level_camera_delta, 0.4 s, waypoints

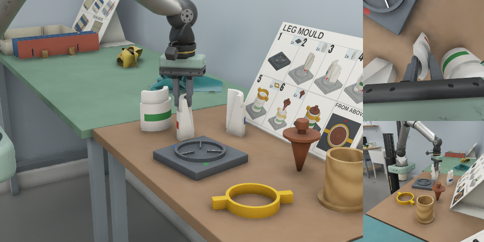R 0 413 1323, 0 100 0, -98 0 22, 21. Camera 510, 0 33 94, 100 1 0

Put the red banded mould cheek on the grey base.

R503477493500512500479
